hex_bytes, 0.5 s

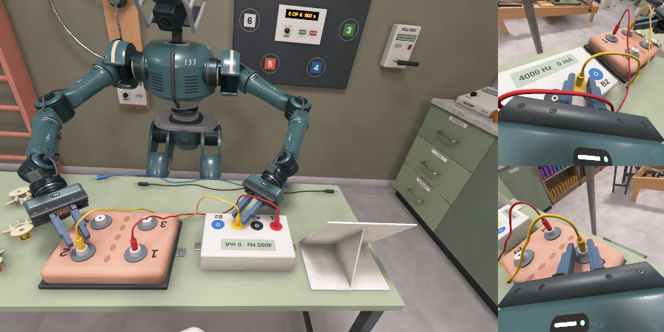R -343 473 399, 67 42 -61, -67 -2 -75, 23. L 20 484 509, -61 42 -68, -74 1 67, 23. Base. Camera 564, 5 53 84, 100 -9 0

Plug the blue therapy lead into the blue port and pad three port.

7347034D292051F52FCA476884852C7514D59C3C85800800800
